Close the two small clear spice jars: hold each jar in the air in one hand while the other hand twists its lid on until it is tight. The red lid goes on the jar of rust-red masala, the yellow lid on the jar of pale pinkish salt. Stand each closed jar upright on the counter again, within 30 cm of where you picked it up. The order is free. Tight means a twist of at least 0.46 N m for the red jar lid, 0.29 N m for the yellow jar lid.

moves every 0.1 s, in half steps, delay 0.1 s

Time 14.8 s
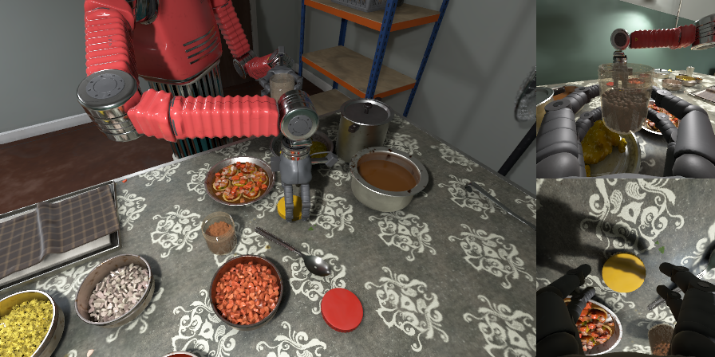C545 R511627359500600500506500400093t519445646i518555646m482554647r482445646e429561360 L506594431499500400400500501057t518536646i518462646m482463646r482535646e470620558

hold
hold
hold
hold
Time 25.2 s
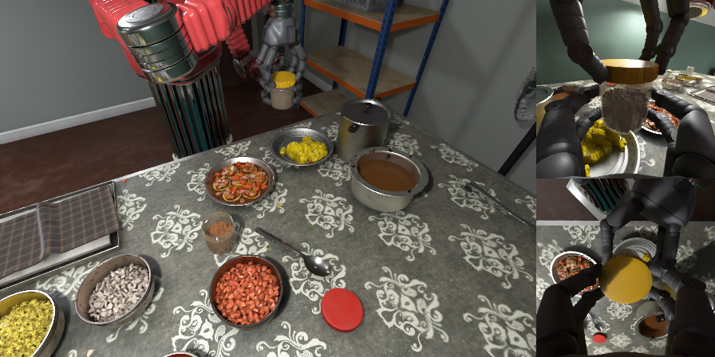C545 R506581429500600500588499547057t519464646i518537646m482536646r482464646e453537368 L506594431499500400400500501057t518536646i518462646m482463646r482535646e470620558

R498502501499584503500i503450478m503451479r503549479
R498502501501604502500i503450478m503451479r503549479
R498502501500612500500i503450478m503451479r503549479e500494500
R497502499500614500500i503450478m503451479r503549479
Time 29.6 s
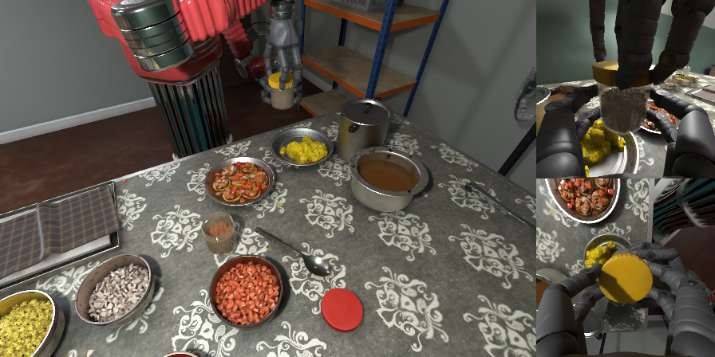C545 R506581429500600500459500591057t519464646i518537646m482536646r482464646e453533368 L506594431496500400400500504057t518534645i518461647m482461647r482533645e472620559

Ri504450478m504451479r504549479
Ri504450478m504451479r504549479
Ri504450478m504451479r504549480
Ri504450478m504451479r504549480
Ri504450478m504451479r504549480
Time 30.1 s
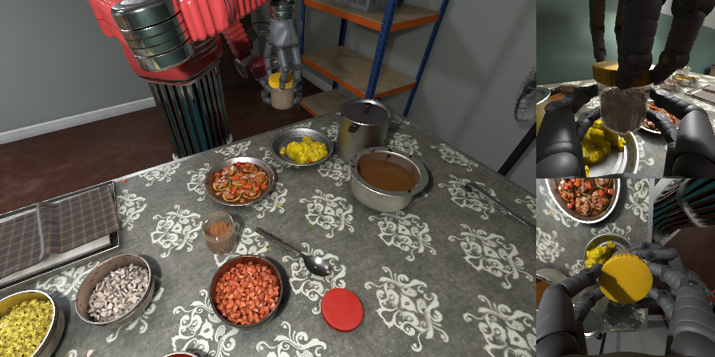C545 R506581429500600500459500591057t519464646i518537646m482536646r482464646e453533368 L506594431496500400400500504057t518534645i518461647m482461647r482533645e472620559

Ri504450478m504451479r504549479
Ri504450478m504451479r504549479
Ri504450478m504451479r504549480
Ri504450478m504451479r504549480
Ri504450478m504451479r504549480
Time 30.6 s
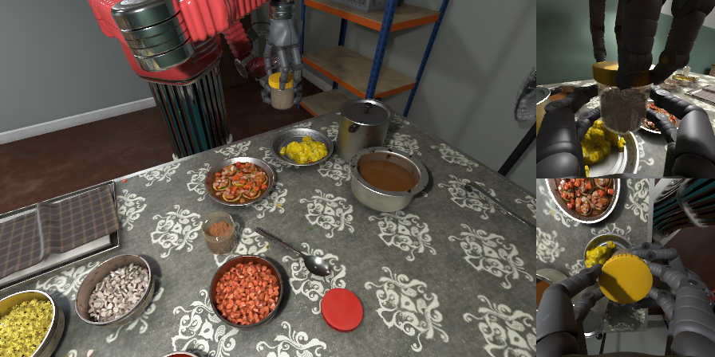C545 R506581429500600500459500591056t519464646i518537646m482536646r482464646e453533368 L506594431496500400400500504057t518534645i518461647m482461647r482533645e472620559

Ri504450478m504451479r504549479
Ri504450478m504451479r504549479
Ri504450478m504451479r504549480
Ri504450478m504451479r504549480
Ri504450478m504451479r504549480
Ri504450478m504451479r504549479
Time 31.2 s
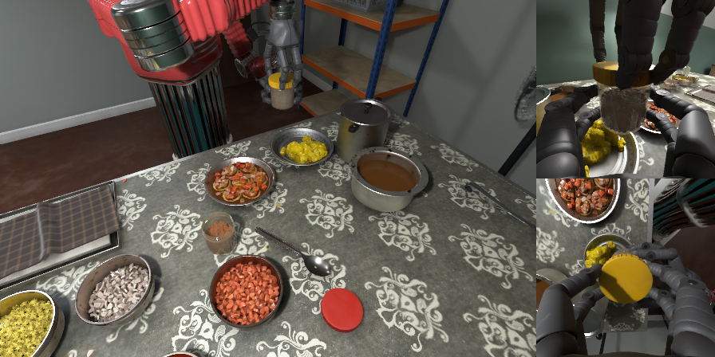C545 R506581429500600500459500591056t519464646i518537646m482536646r482464646e453533368 L506594431496500400400500504057t518534645i518461647m482461647r482533645e472620559

Ri504450478m504451479r504549479
Ri504450478m504451479r504549480
Ri504450478m504451479r504549480
Ri504450478m504451479r504549480
Ri504450478m504451479r504549480
Ri504450478m504451479r504549480
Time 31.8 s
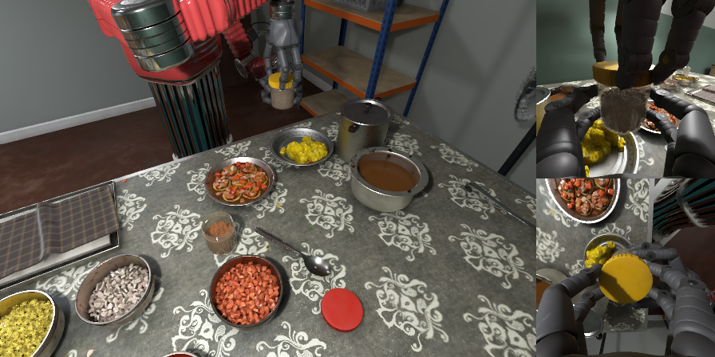C545 R506581429500600500459500591056t519464646i518537646m482536646r482464646e453533368 L506594431496500400400500504057t518534645i518461647m482461647r482533645e472620559

Ri504450478m504451479r504549480
Ri504450478m504451479r504549480
Ri504450478m504451479r504549480
Ri504450478m504451479r504549480
Rt499534488i504450478m504451479r504549480
Ri504450478m505451479r505549480
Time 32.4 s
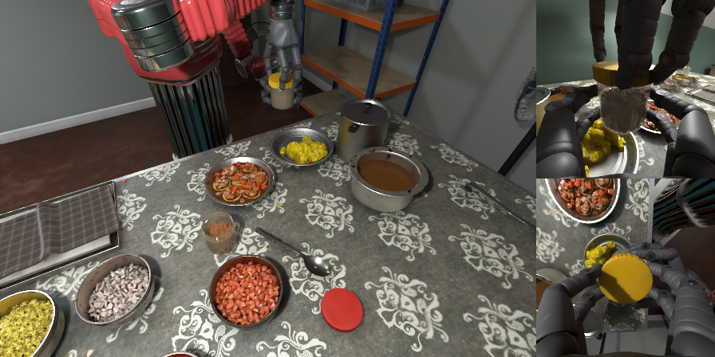C545 R506581429500600500459500591056t519464646i518537646m482536646r482464646e453533368 L506594431496500400400500504057t518534645i518461647m482461647r482533645e472620559

Ri504450478m505451479r505549480
Ri504450478m505451479r505549480
Ri504450478m505451479r505549480
Ri505450478m505451479r505549480
Ri505450478m505451479r505549480 Lt500466488r500453479
Ri505450478m505451479r505549480 Lt500476494i500541486m500541486r500465489
R499498503i505450478m505451479r505549480 L499496503t500498501i500513498m500513498r500493500
Ri505450478m505451479r505549480 Lt500514502i500492500m500492500r500514502
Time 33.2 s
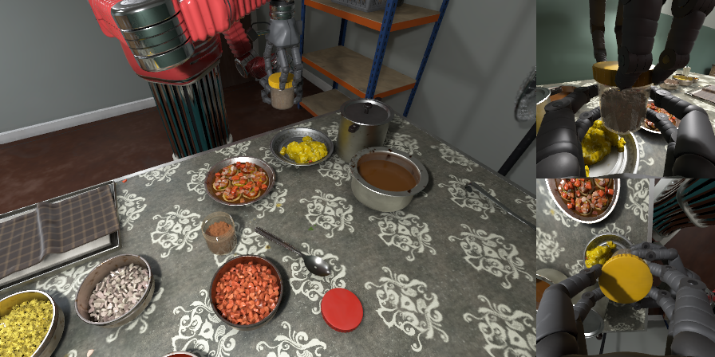C545 R506581429500600500459500591057t519464646i518537646m482536646r482464646e453533368 L506594431496500400400500504058t518535645i518461647m482461647r482534645e472620559

Ri505450478m505451479r505549480 Lt500516501i500488499m500488499r500517501
Ri505450478m505451479r505549480 Lt500514500i500487499m500487499r500517500
R498496501i505450478m505451479r505549480 Lt500505499i500493499m500493499r500507499
R498494501500500500500i505450478m505451479r505549480 Lt500500499i500499500m500498500r500501500
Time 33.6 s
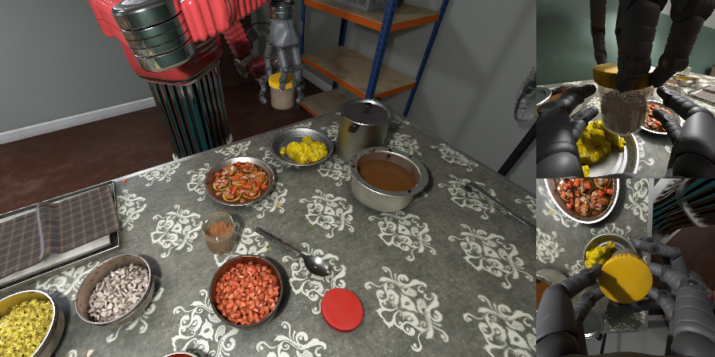C545 R506582430500600500460500591057t519464646i518537646m482536646r482464646e454533368 L506594431496500400400500504086t518551647i518450646m482450646r482551647e472620559

R499496498i505450478m505451479r505549480 L499500503t500499500m500501500r500498500
R498498479500496500500i505450478m505451479r505549480 L497498514
R498504458500492500500i505450478m505451479r505549480 L497498529
R499512429500480500500i505450478m505451479r505549480 L499498550t500499500
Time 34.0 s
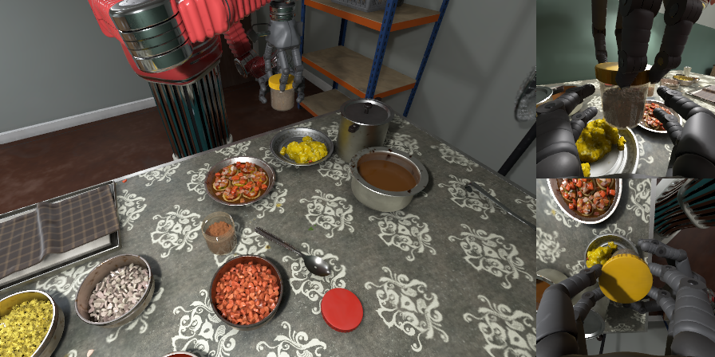C545 R506582428500600500459500591057t519464646i518537646m482536646r482464646e453533367 L506594432497500400400500503085t518551646i518450646m482450646r482550647e471620560

R504522408500466500500i505450478m505451479r505549480 L498498565
R505532390500456500500i505450478m505451479r505549480 L497498568
R505536388500450500500i505450478m505451479r505549480 L497496557
R504540386500446500500i505450478m505451479r505549480 L498496544
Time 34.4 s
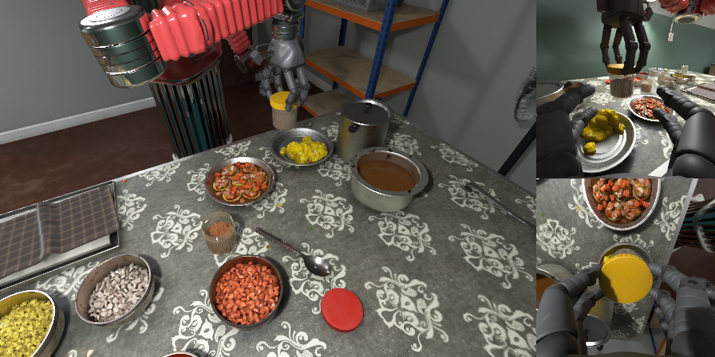C545 R507588408499600500437500578057t519464646i518537646m482536646r482464646e442536361 L505594445497501400400500503084t518550646i518450647m482450646r482550647e470619571

R505542388499444498500i505450478m505451479r505549480 L497498531
R505542390499444498500i505450478m505451479r505549480e457510485 L498498516
R506542387499444498500i505450478m505451479r505549480e468508489 Le494502500
R507544394500446500500i505450478m505451479r505549480e475510493
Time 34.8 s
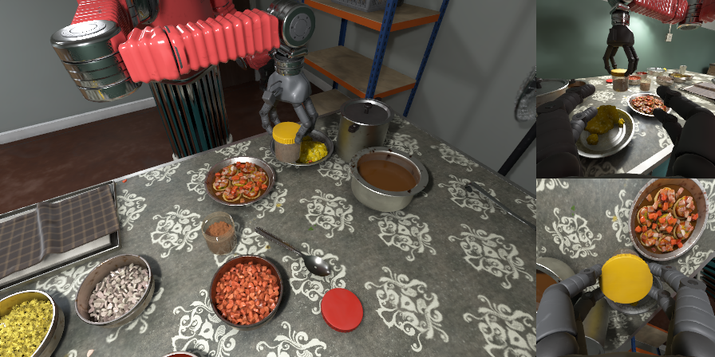C545 R509597384500600500412500548057t519464646i518537646m482536646r482464646e432540357 L505594451497500400400500503084t518550646i518450647m482450646r482550647e469618578

R504550403498450501500i505450478m505451479r505549480e488514496
R505548421497456499500i505450478m505451479r505549480
R502550436499464498500i505450478m505451479r505549480
R500550457499472498500i505450478m505451479r505549480
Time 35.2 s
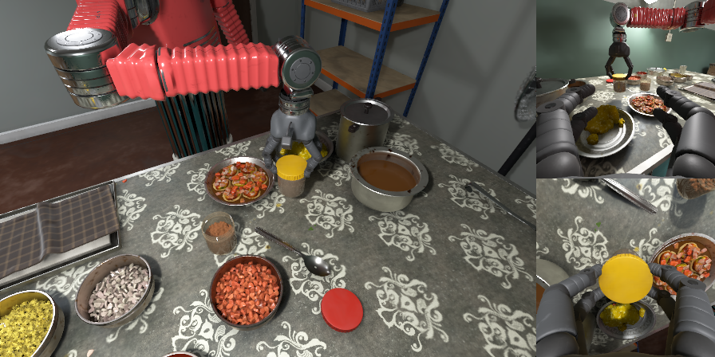C545 R510608366499600500401499516057t519464646i518537646m482536646r482464646e429542356 L505594450497500400400500503084t518550646i518450647m482450646r482550647e468618577

R500548472500478500500i505450478m505451479r505549480
R501538487500486500500i505450478m505451479r505549480
R500528496499492498500i505450478m505451479r505549480
R498514501i505450478m505451479r505549480
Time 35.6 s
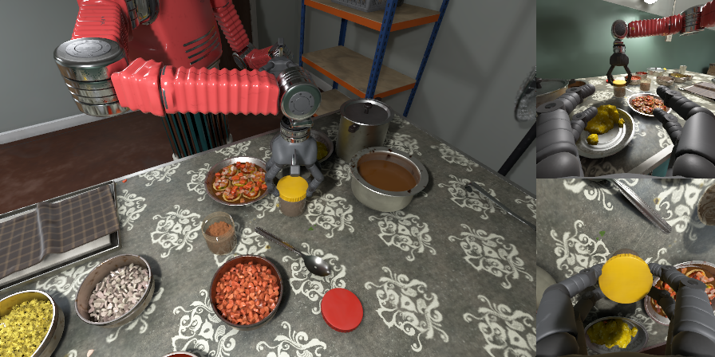C545 R510618360499600501400499503057t519464646i518537646m482536646r482464646e429546357 L505594450497500400400500503084t518550646i518450647m482450646r482550647e468618577

R498504501i505450478m505451479r505549480
Ri505450478m505451479r505549480
Ri505450478m505451479r505549480
Ri505450478m505451479r505549480
Ri505450478m505451479r505549480
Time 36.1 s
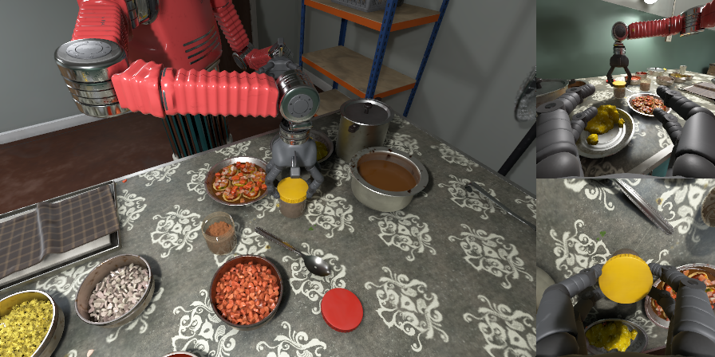C545 R510618360500600500400500502056t519464646i518537646m482536646r482464646e429546357 L505594451497500400400500503084t518550646i518450647m482450646r482550647e468618577

Ri505450478m505451479r505549480
Ri505450478m505451479r505549480 L502498499
Ri505450478m505451479r505549480
Ri505450478m505451479r505549480
Ri505450478m505451479r505549480
Ri505450478m505451479r505549480
Rt499518496i503472493m503473493r503527494
R498502501t500499500i500499500m500499500r500501500
Ri500500501m500500501r500500501
Ri500500501m500500501r500499500
Rt500501500i500499500m500499500
Rt500499500i500500499m500500499
R498498501t500496500i500503499m500504499r500496500
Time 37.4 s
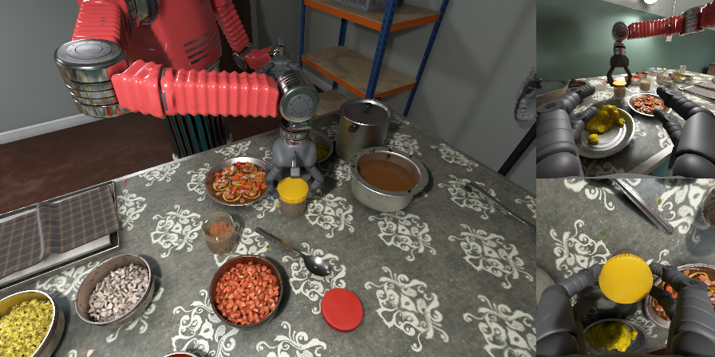C545 R510618360500600500400500502062t519462646i518539647m482539647r482461646e429546357 L506594450497500400400500503084t518550646i518450647m482450646r482550647e469618577

R498492501t500491500i500508500m500508500r500492500
R498482501t500489500i500511500m500511500r500488500
R498470501t500489500i500511500m500511500r500489500
R482464492496494500500i500508500r500492500
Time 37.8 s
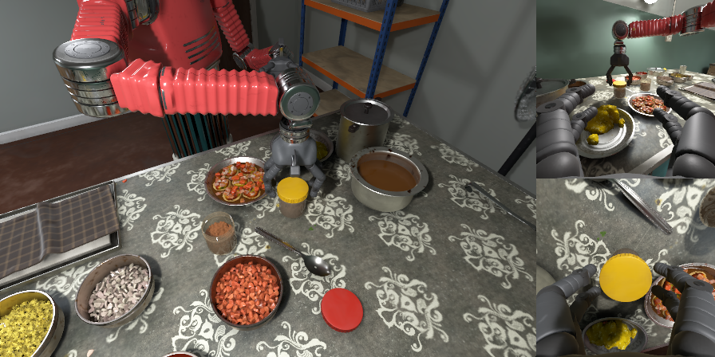C545 R510617360500600500400500502081t519451646i518548646m482548646r482452647e429546356 L506594450497500400400500503084t518550646i518450647m482450646r482550647e469618577

R454462477490482496500i500504500m500504500
R424468462484470492500
R403482451478462489500
R392498446474460489500
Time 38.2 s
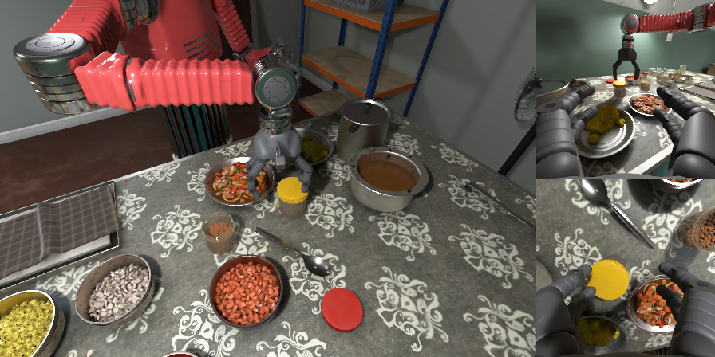C545 R500610354505600492401504487091t519446646i518554646m482554646r482446647e418543354 L506594450497500400400500503084t518550646i518450647m482450646r482550647e469618577

R391506443471458492500
R394506446472460494500
R405506452474464495500
R425504463480472497500
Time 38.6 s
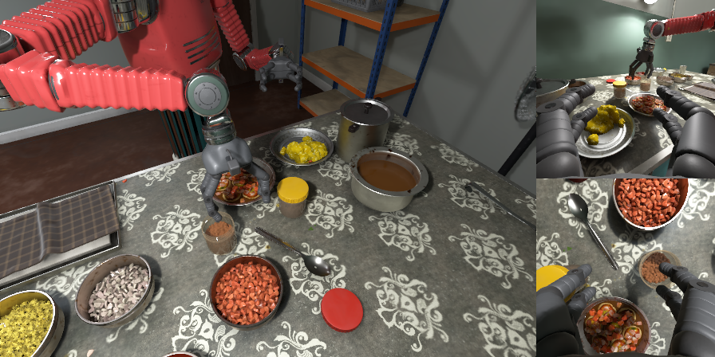C545 R480611344514596477408504461091t519446646i518554646m482554646r482446647e391540353 L506594450496500400400500504084t518550646i518450647m482450646r482550647e469618577

R446502472485480500500
R467500483489488500500
R485500491
R495498498
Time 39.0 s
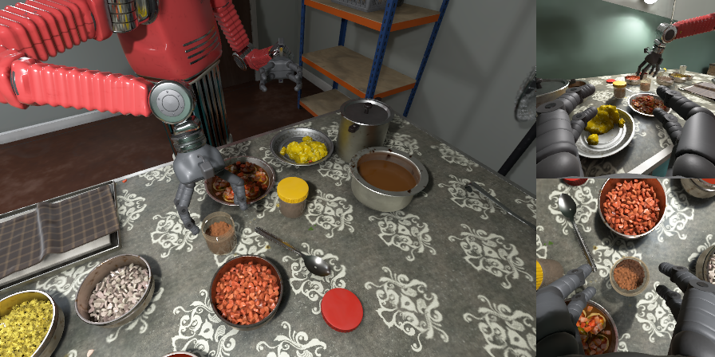C545 R468612337520593468415500447091t519446646i518554646m482554646r482446647e377537356 L506594450497500400400500503084t518550646i518450647m482450646r482550647e469618577

hold
hold
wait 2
R503498501
hold
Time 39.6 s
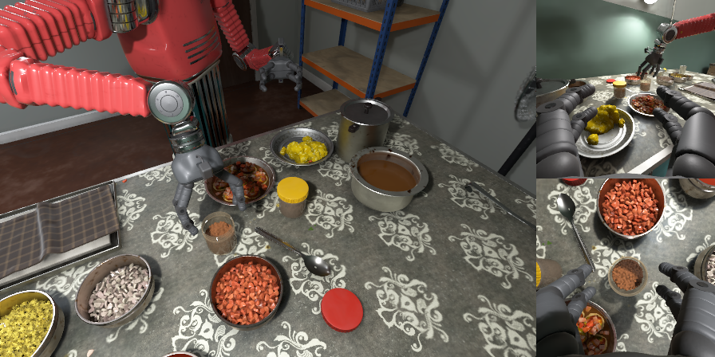C545 R468612337520593468415500447091t519446646i518554646m482554646r482446647e377537356 L506594450497500400400500503084t518550646i518450647m482450646r482550647e468618577

R500498500
hold
hold
R495514498t500507500i500496500m500496500r500504500
R492530497t500510500i500492500m500493500r500507500
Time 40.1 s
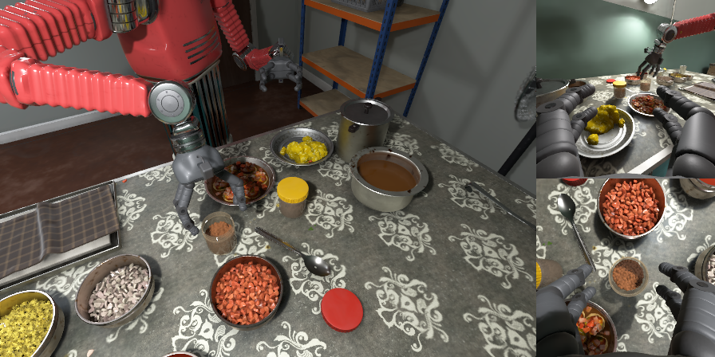C545 R468612337520593468415500447091t519446646i518554646m482554646r482446647e377537356 L506594450497500400400500503084t518550646i518450647m482450646r482550647e468618577

R493542494t500512500i500490500m500490500r500510500
R497542493i500489500m500489500r500511500
R500534494i500489500m500489500r500511500
R499524496t500503500i500488500m500488500r500511500
